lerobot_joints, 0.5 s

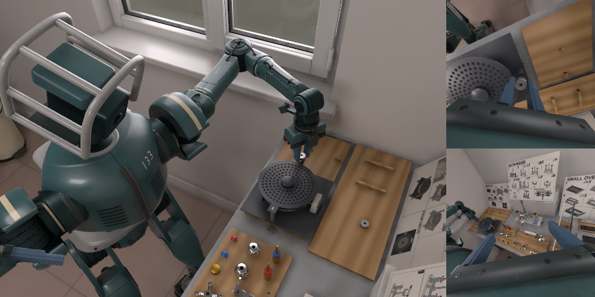R joints 120 88 -61 123 -50 74 9, 315 -244 458, 56 68 -47, 73 -67 -10, 110. L joints 78 109 -74 122 95 -91 -6, 266 478 134, 0 0 -100, 34 94 1, 24. Torso joints 374. Base. Camera 665 -185 994, -51 45 -74, 71 71 -6
{"right_j1.pos": 120.1, "right_j2.pos": 88.1, "right_j3.pos": -60.6, "right_j4.pos": 122.7, "right_j5.pos": -49.9, "right_j6.pos": 73.7, "right_j7.pos": 8.9, "right_grip.pos": 100, "left_j1.pos": 78.2, "left_j2.pos": 109.2, "left_j3.pos": -74.4, "left_j4.pos": 122.2, "left_j5.pos": 95.3, "left_j6.pos": -91.5, "left_j7.pos": -6.3, "left_grip.pos": 21, "t1.pos": 373.6, "forward.pos": 0.0, "left.pos": 0.0, "turn_left.pos": 0.0}

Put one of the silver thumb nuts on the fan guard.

{"right_j1.pos": 120.1, "right_j2.pos": 88.1, "right_j3.pos": -60.6, "right_j4.pos": 122.7, "right_j5.pos": -49.9, "right_j6.pos": 73.7, "right_j7.pos": 8.9, "right_grip.pos": 100, "left_j1.pos": 77.7, "left_j2.pos": 109.2, "left_j3.pos": -75.2, "left_j4.pos": 122.3, "left_j5.pos": 94.8, "left_j6.pos": -90.3, "left_j7.pos": -6.2, "left_grip.pos": 0, "t1.pos": 373.6, "forward.pos": 0.0, "left.pos": 0.0, "turn_left.pos": 0.0}
